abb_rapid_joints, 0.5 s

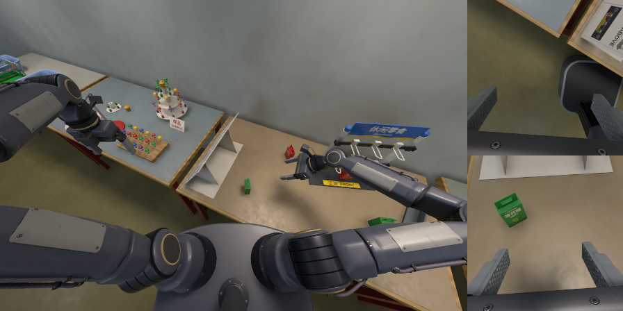R joints 80 52 72 116 -44 41 -59, 415 -242 201, 25 59 -77, 92 -38 1, 84. L joints 18 3 -2 93 -19 77 -17, 371 411 401, 0 0 -100, 0 -100 0, 110. Torso joints 567. Base. Head 0 54. Camera 45 0 831, 58 0 -81, 0 -100 0
T_ROB_R: MoveAbsJ [80.3,52.3,72.0,116.3,-44.2,41.4,-58.7], vmax, fine, tool0;
T_ROB_R: g_MoveTo 84.0;
T_ROB_L: MoveAbsJ [18.1,3.2,-2.1,93.0,-19.1,77.4,-16.9], vmax, fine, tool0;
T_ROB_L: g_MoveTo 110.0;
Set_torso [567.2];
Set_base [0.0,0.0,0.0];
Set_head [0.1,54.4];

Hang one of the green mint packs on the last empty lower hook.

T_ROB_R: MoveAbsJ [63.7,69.5,63.2,111.1,-50.1,47.2,-70.3], vmax, fine, tool0;
T_ROB_L: MoveAbsJ [18.0,3.1,-2.1,92.9,-19.1,77.5,-17.0], vmax, fine, tool0;
Set_base [0.0,-0.2,0.0];
Set_head [0.2,54.4];
